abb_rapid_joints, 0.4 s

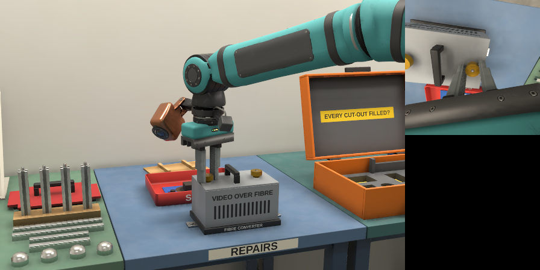R joints -18 -3 108 0 75 7, 588 171 114, 0 0 -100, -18 98 0, 25. Camera -357 670 454, 87 -45 -23, -46 -89 0
MoveAbsJ [-17.9,-3.3,108.1,-0.1,75.1,7.4], vmax, fine, tool0;
g_MoveTo 24.6;

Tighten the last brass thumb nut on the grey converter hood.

MoveAbsJ [-17.9,-3.3,108.1,0.0,75.2,63.7], vmax, fine, tool0;
g_MoveTo 0.0;
